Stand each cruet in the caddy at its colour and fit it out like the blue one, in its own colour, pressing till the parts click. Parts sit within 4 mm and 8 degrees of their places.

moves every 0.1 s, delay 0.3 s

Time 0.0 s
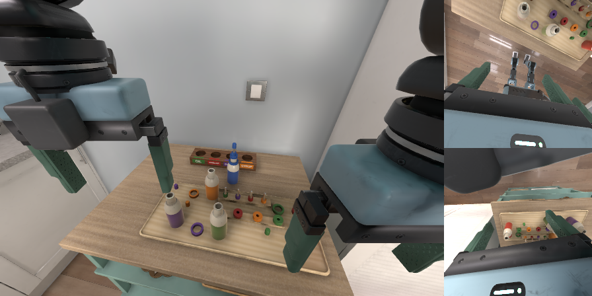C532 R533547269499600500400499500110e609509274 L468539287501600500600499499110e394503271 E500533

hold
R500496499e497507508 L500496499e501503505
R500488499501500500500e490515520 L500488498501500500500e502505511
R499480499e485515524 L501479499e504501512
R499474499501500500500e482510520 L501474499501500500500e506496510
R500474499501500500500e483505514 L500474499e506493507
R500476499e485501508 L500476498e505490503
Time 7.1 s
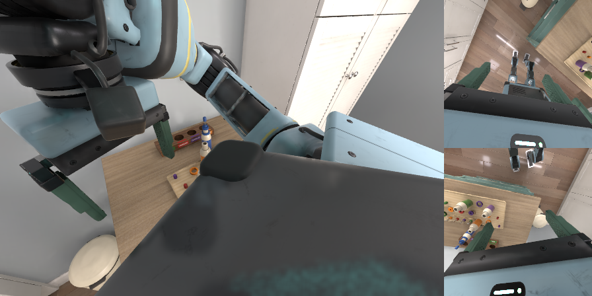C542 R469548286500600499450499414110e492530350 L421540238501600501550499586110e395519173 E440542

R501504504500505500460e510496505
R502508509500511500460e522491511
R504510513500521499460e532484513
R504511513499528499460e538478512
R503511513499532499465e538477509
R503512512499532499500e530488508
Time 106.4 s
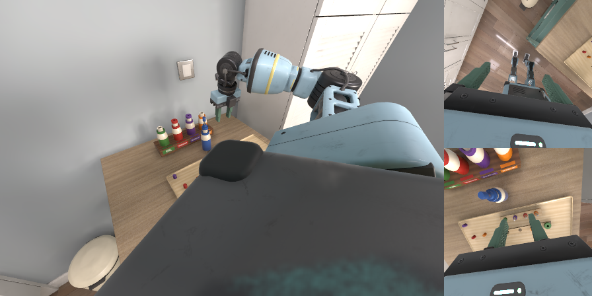C542 R504589395490598515582499558044e576543355 L422540238501600501550499586110e395519173 E440542

R528541483
R520542488500500501500
R513538492
R507533496
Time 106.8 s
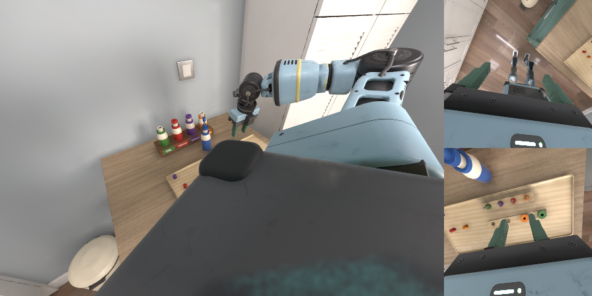C542 R521605385489598516582500558044e592528341 L421540238501600501550499586110e395519173 E440542

R503526498
R501517499
R500510500
R500505500
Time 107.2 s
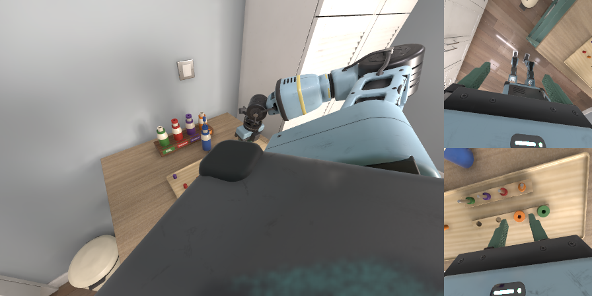C542 R525619383488598517582500558044e592528341 L422540238501600501550499586110e395519173 E440542

hold
hold
hold
hold
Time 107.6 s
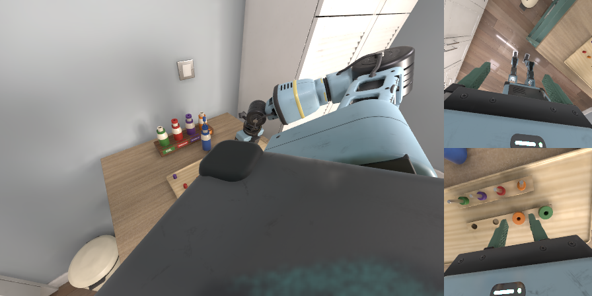C542 R525623383488598517582500558044e591530343 L422540238501600501550499586110e395519173 E440542

R500505500
R500510501
R501513501
R501514500
R500511500
R500507500
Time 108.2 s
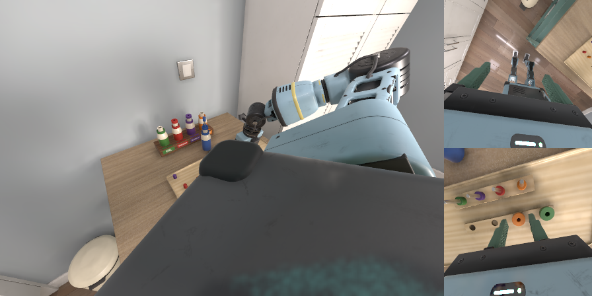C542 R525625383488598517582500558044e590530343 L422540238501600501550499586110e395519173 E440542

hold
hold
R500500500500500500460
R500500500500500500460
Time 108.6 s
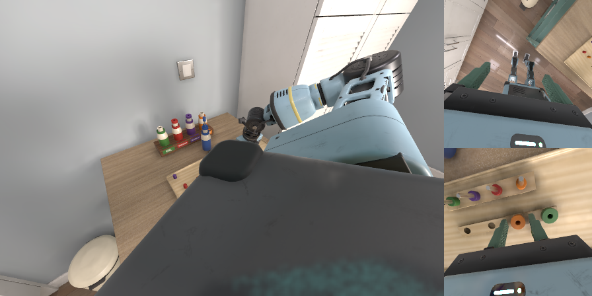C542 R526629383488598517582500558044e589532345 L422540238501600501550499586110e395519173 E440542

R500500500500500500460
hold
R500499500
R500494500
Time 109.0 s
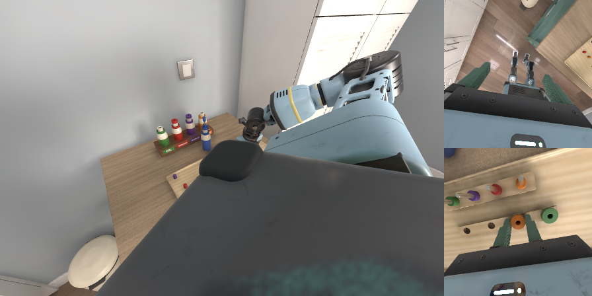C542 R526629383488598517582500558029e589532345 L422540238501600501550499586110e395519173 E440542

R499486501
R494476506
R488468513e503501498
R478467522e495510507
R470471529e485517516
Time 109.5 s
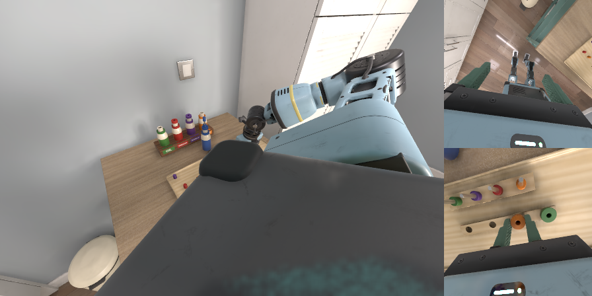C542 R525625383488598517582500558029e590530344 L422540238501600501550499586110e395519173 E440542

R465477534e477524522
R463480536501500500500e471529524
R463481536
R464481536
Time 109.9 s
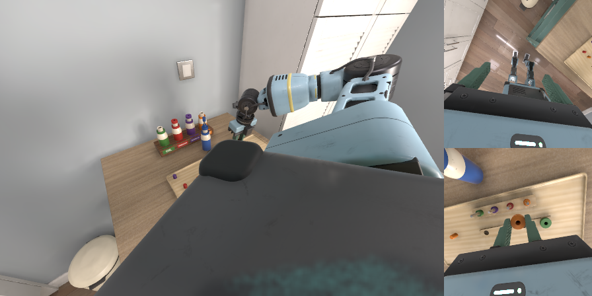C542 R517613392488598516582500558029e587534347 L421540238500600501550499586110e395519173 E440542

R463481536
R463481537
R463481537
R464481535502500500500
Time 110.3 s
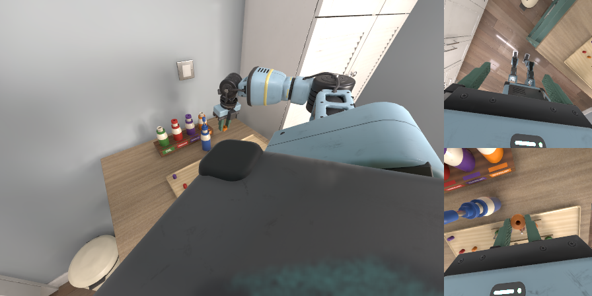C542 R501605407488598516582501558029e573547357 L421540238501600501550499586110e395519173 E440542

R468482531
R473484527
R478487523
R483490518
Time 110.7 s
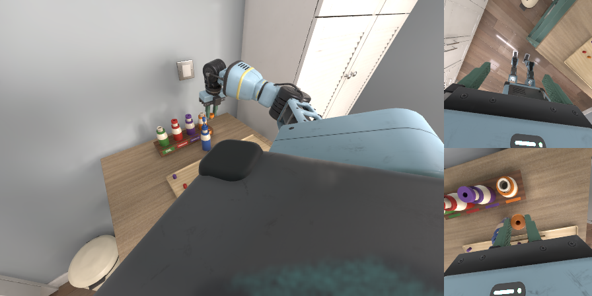C542 R485597422487598516582501558029e550558363 L421540238501600501550499586110e395519173 E440542

R489494512
R494496507
R498498504
R499499503
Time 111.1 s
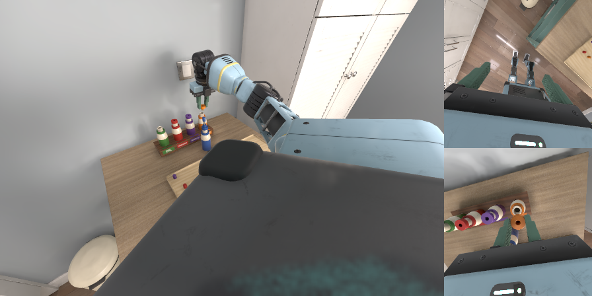C542 R476592431487598516581501558029e531556365 L421540238501600501550499586110e395519173 E440542

hold
hold
hold
hold
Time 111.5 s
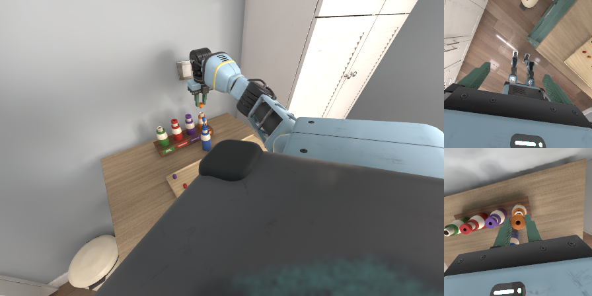C542 R474591433488598517581500558029e526554364 L421540238501600501550499586110e395519173 E440542

hold
R500505500
R500510500
R500514500
R500515499
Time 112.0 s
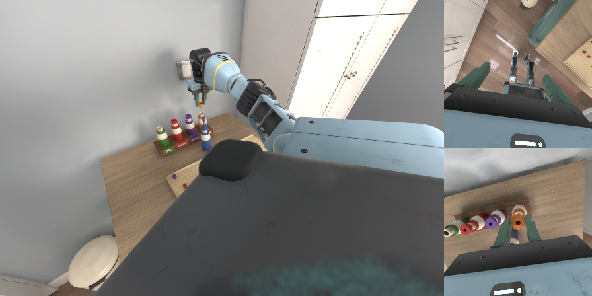C542 R474591433487598517582500558029e526554364 L421540238501600501550499586110e395519173 E440542

R500514499
R500513500
R499514500
R499515500
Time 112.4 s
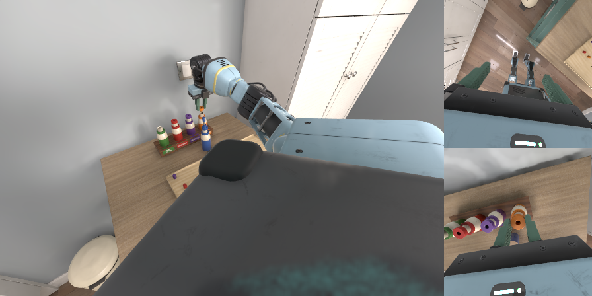C542 R474597433488598517582500558029e528557364 L421540238501600501550499586110e395519173 E440542

R500514500
R500515500
R500516500
hold
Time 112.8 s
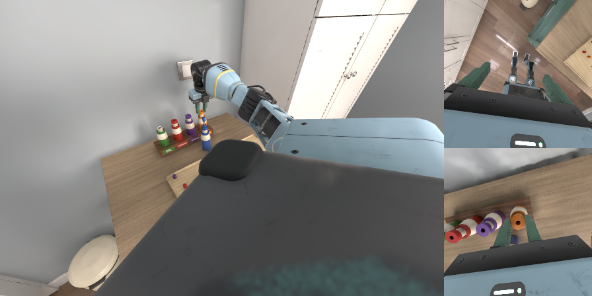C542 R474601433487598517582500558029e528559364 L421540238501600501550499586110e395519173 E440542

hold
R500516501498500498500
hold
hold
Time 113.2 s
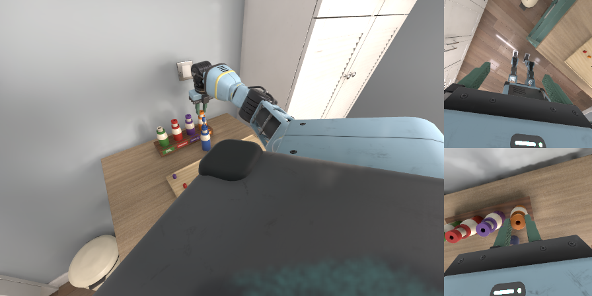C541 R473601434486597519582500558029e528559365 L421541238501600501550499586110e395519174 E440542

R500509500
R500502500498500498515
R500501500
hold
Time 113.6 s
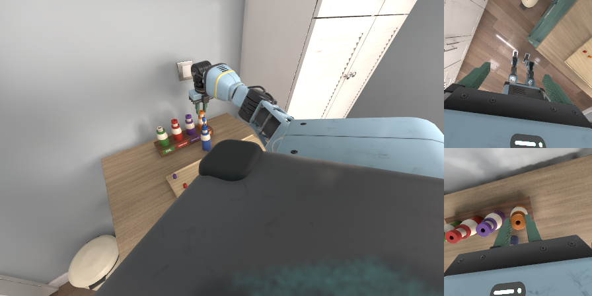C541 R474601434487597518582500558029e528559365 L421540238501600501550499586110e395519174 E440542

R500498499500500500500
R500497499
R500494500
R502489500
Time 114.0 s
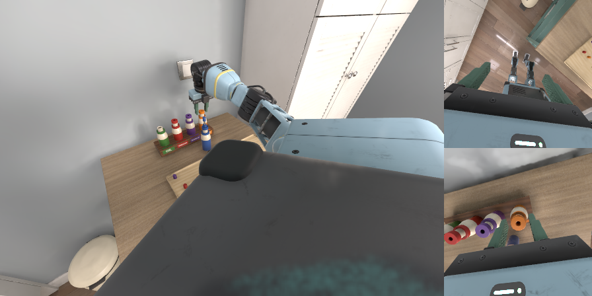C542 R474601433488598517582500558044e528559364 L421540238501600501550499586110e395519173 E440542

R509487495
R518490489
R530502481499500500500
R539513475
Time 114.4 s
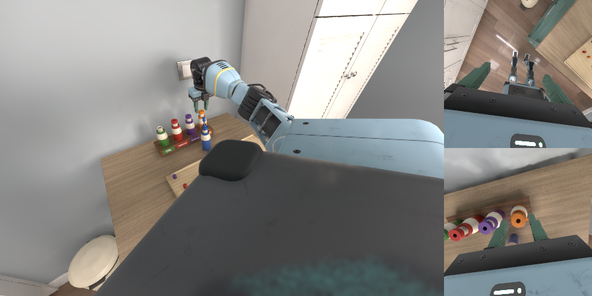C542 R474598433488598517582500558044e528558364 L421540238501600501550499586110e395519173 E440542

R544520472498500499500
R545521471
R544522471497500499500
R545522470
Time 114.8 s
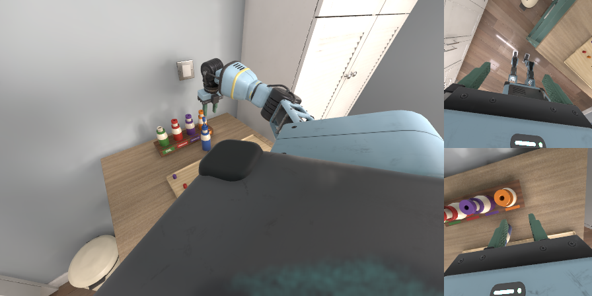C542 R488599424488598517582500558044e547558364 L421540238501600501550499586110e395519173 E440542

R546522470497500499500
R545521471e536465480
R544521471498500499500e531470479
R543521472498500499500
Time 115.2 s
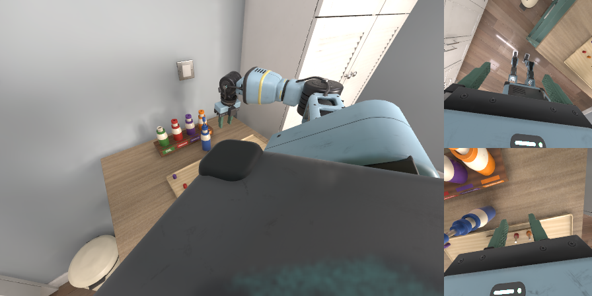C542 R507608412490598515582500557044e570550358 L421540238501600501550499586110e395519173 E440542

R540518475
R535516478498500500500
R528513482
R521510486
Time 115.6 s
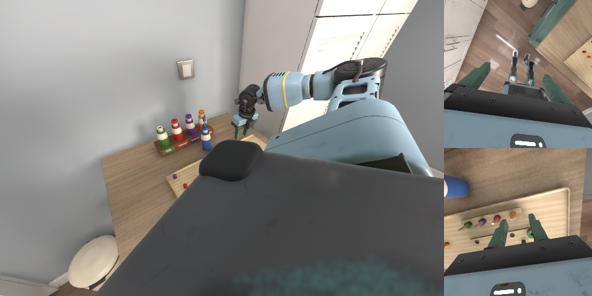C542 R526617400492599513582499557044e585536349 L421540238501600501550499586110e395519173 E440542

R514507491
R509505495
R504502497
hold
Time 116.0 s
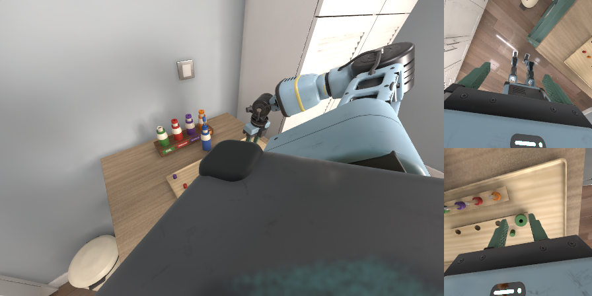C542 R536622393491599512582500557044e590528343 L421540238501600501550499586110e395519173 E440542

hold
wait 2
R500505500
R500510500
R500514500
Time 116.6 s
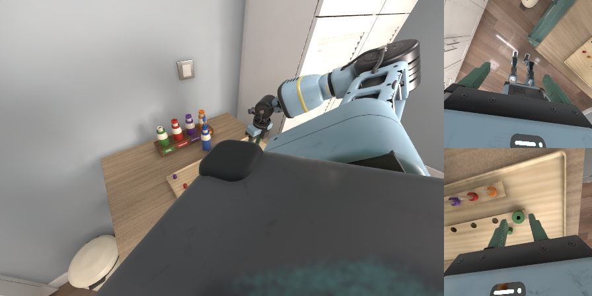C542 R538623392492599512582500557044e591527342 L421540238501600501550499586110e395519173 E440542

R500514500
R500511500
R500507500
hold
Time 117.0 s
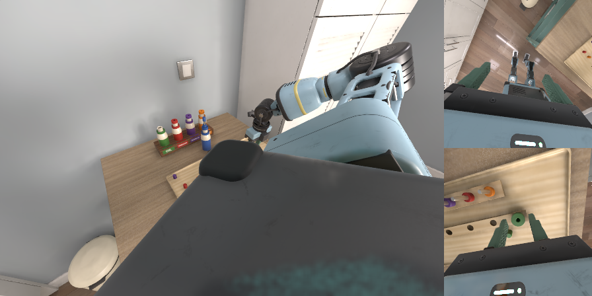C542 R538628392492599511582500557044e589529343 L421540238501600501550499586110e395519173 E440542

hold
R500500500500500499460
R500500500500500499460
R500500500500500500462
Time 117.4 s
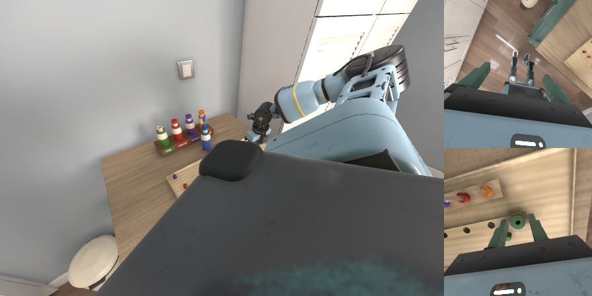C542 R538630392492599512582500558044e589529344 L421540238501600501550499586110e395519173 E440542

hold
R500499500
R500494500
R500486500
R498473501e508493491
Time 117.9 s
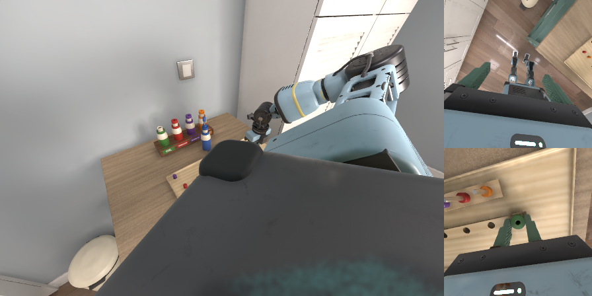C542 R538630392492599512582500558029e589529344 L421540238501600501550499586110e395519173 E440542

R496462501e509491489
R492453501e508490489
R487450501
R479452502
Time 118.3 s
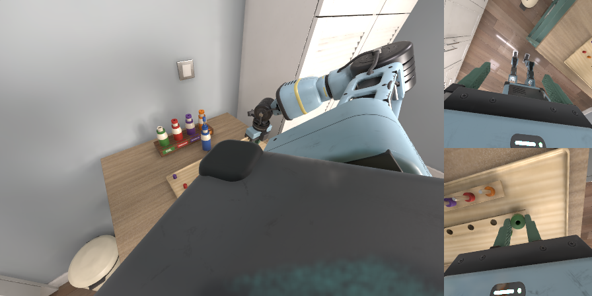C542 R538624392492599512582500557029e590527342 L421540238501600501550499586110e395519173 E440542

R472455503
R464461503
R459466503
R454473504
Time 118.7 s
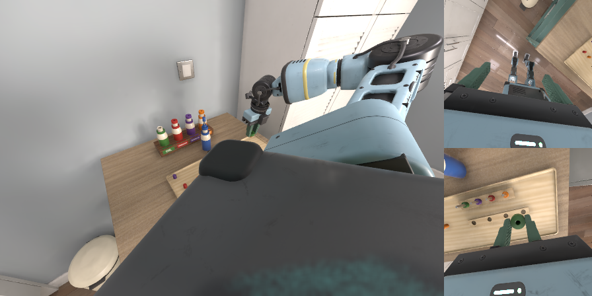C542 R532603393492599512582500557029e592524339 L421540238501600501550499586110e395519173 E440542

R451479504
R448484504501500500500
R447488505
R446493505e440559527
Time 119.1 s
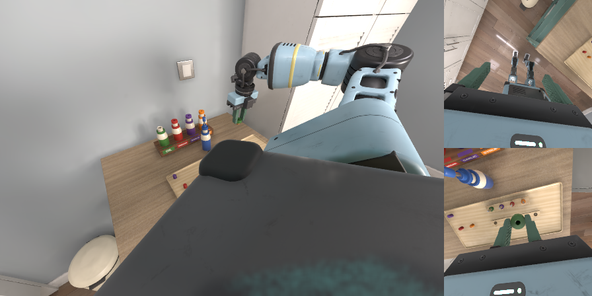C542 R515588394492599511582500558029e585530347 L421540238501600501550499586110e395519173 E440542

R445495505e436543519
R443494504e435524514
R444496502e441507509
R444498503e448495505
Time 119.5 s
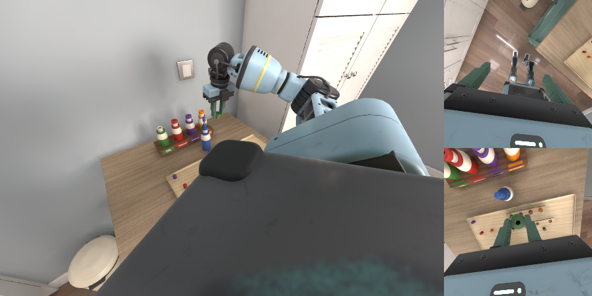C542 R491582395492599511582501557029e558557362 L421540238501600501550499586110e395519173 E440542

R445497504e449491502
R447498504e448493498
R446498504
R446499504
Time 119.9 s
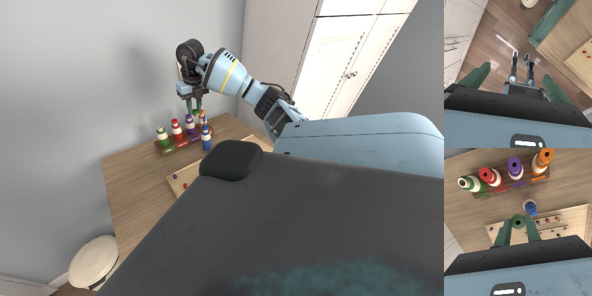C542 R466580397492599511582500558029e533557365 L421540238500600501550499586110e395519173 E440542

R447504504
R455510504
R464516503
R477521502501500501500
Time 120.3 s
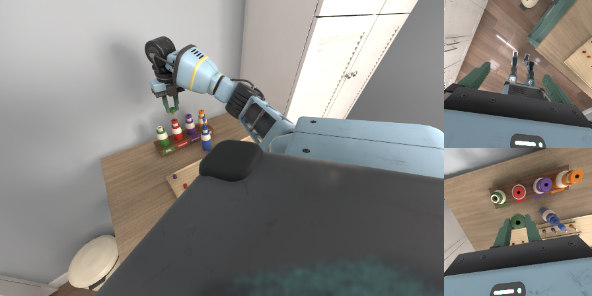C542 R446580398493599510582500558029e515554362 L421540238500600501550499586110e395519173 E440542

R488522502
R495518502
R498510501
R500505500
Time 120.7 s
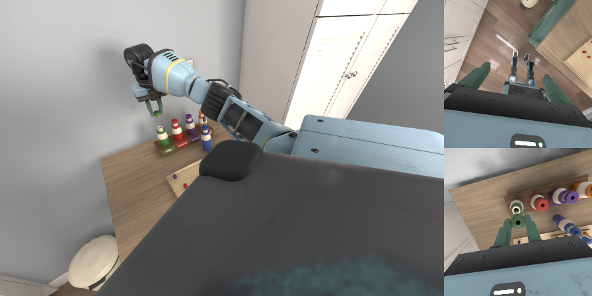C542 R430586399492599511582500558029e499553356 L421540238501600501550499586110e396519173 E440542

hold
hold
hold
R500501500
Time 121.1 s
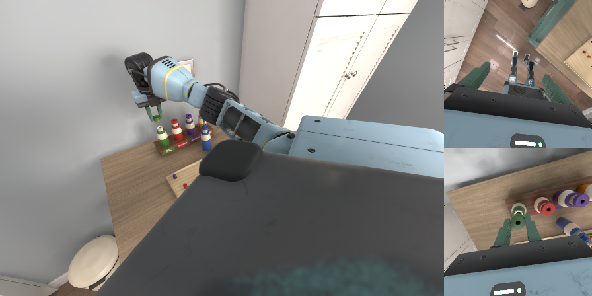C542 R429591399492599511582500558029e498555355 L421540238501600501550499586110e395519173 E440542

hold
hold
hold
R500504500
R500509500
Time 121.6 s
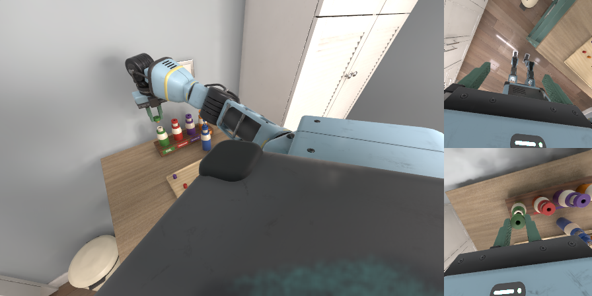C542 R429591399492599511582500558029e498555355 L421540238501600501550499586110e395519173 E440542

R500514500
R500515500
R500514500
R500513499
R500513499
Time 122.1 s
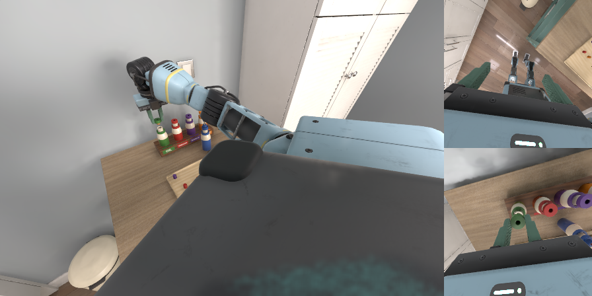C542 R429594399492599511582500558029e499556356 L421540238501600501550499586110e395519173 E440542

R500515500
R500513500
R500515500
R500516501
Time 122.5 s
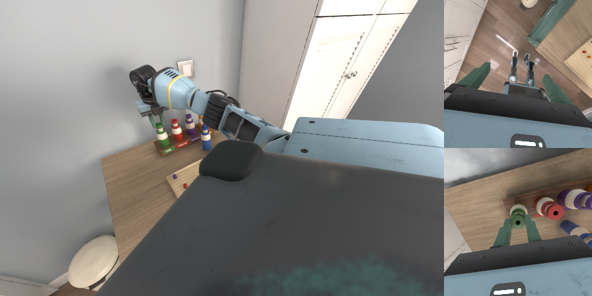C542 R429600399492599511582500558029e500559356 L421540238501600501550499586110e395519173 E440542

hold
hold
hold
R500508500
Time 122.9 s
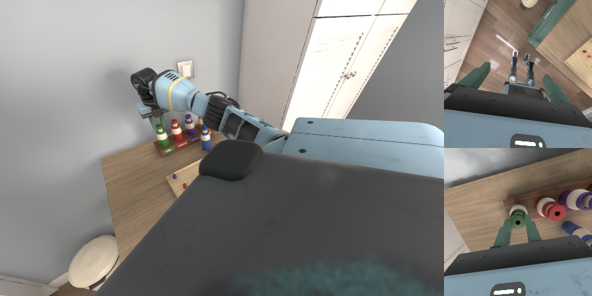C541 R428601400491599512582500557029e499560356 L421540238501600501550499586110e395519174 E440542

R500502500499500499515
R500501501
hold
hold
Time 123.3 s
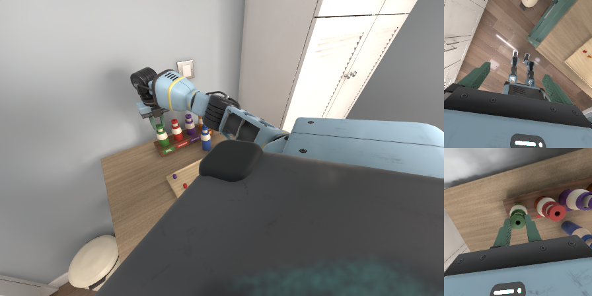C542 R429601399492599512582500557029e500560356 L421540238501600501550499586110e395519173 E440542

hold
hold
R500499500
R500493500
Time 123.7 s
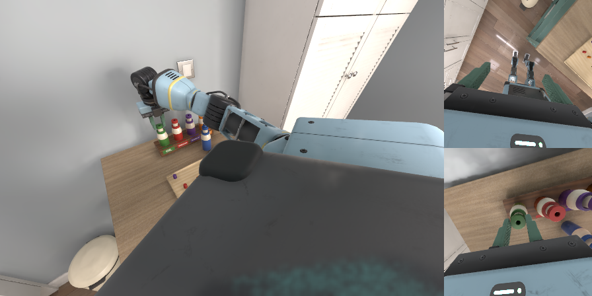C542 R429601399492599511582500557039e500560356 L422540238501600501550499586110e395519173 E440542

R502486499
R511477498
R522473496501500500482
R537477494502500501500
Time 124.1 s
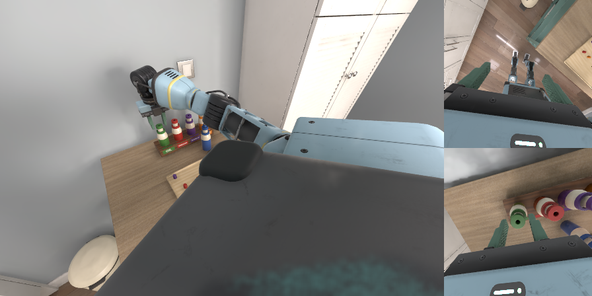C542 R429599399492599511582500558044e500559356 L422540238501600501550499586110e395519173 E440542

R549485492
R555491491501500501500
R556493490501500501500
R556495490501500501500
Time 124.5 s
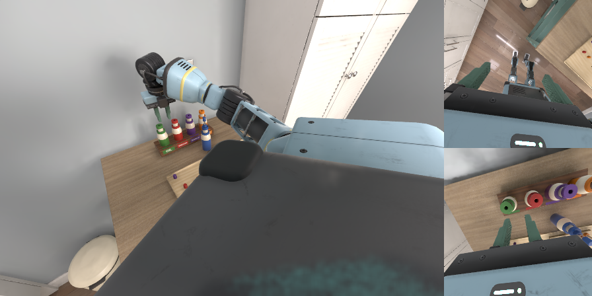C542 R444588397491599514582500558026e517559362 L421540238501600501550499586110e395519173 E440542

R556496490501500501500
R556500490501500501500
R556505491501500501500
R554514491501499502500
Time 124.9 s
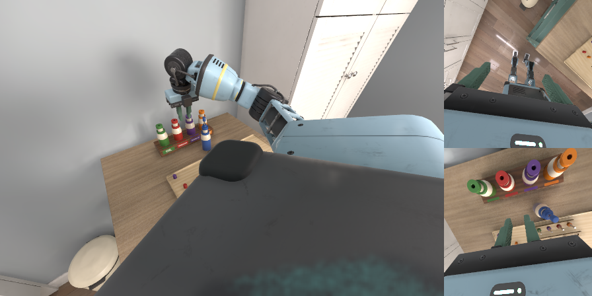C542 R468585393489598517582500557026e544558364 L421540238501600501550499586110e395519173 E440542

R550523491501499502500
R542533492501500501500
R533541494501500501500
R522544496501500501500
